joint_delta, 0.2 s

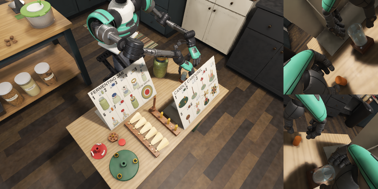R joints 104 19 -123 90 -118 35 -118, 546 25 90, 0 0 -100, 86 51 0, 54, tips 15 12 125, 21 81 125, 4 81 125, -12 82 122, -28 84 109. L joints 32 35 -32 99 42 -66 3, 542 157 68, 0 0 -100, -87 49 0, 34, tips 15 -22 124, 21 -71 125, 4 -71 125, -12 -72 121, -27 -74 109. Torso joints 278. Base. Camera 729 -860 1040, -30 48 -82, 85 53 -1

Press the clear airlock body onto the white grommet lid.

R474492495482471488515501t500499500i500500500m500501500r500500500 L500500500500500500500499t500500500i500500500m500500500r500500500l500500500 B500500500
